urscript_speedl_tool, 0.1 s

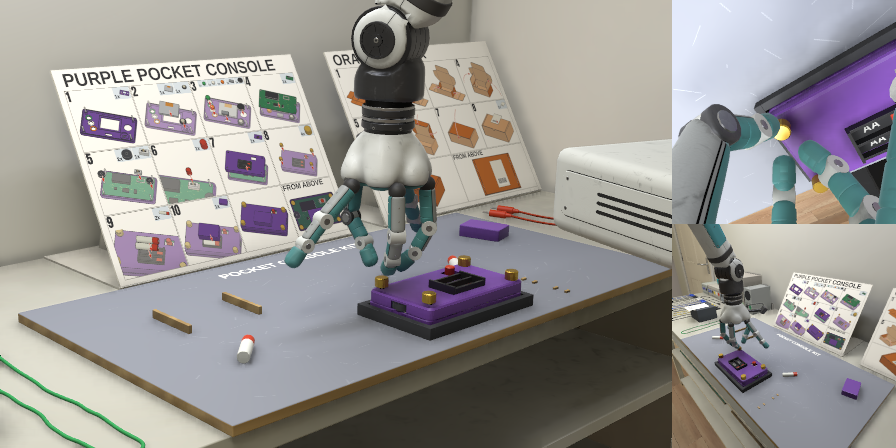R 63 342 1183, 0 100 0, 75 0 -67, 22, tips 0 -19 147, 111 -36 131, 11 15 147, -11 15 147, -112 -36 130. Base. Camera 424, 1 25 97, 100 -2 0

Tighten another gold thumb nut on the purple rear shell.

speedl(in_tool([-0.009, 0.003, 0.013, -0.02, -0.07, -0.12]), a=5)
rq_move(219)
set_thumb([0.000, 0.000, 0.000])
set_index([0.000, 0.000, 0.000])
set_middle([0.000, 0.000, 0.000])
set_ring([0.000, 0.000, 0.000])
set_little([0.000, 0.000, 0.000])
set_base([0.000, 0.000, 0.00])
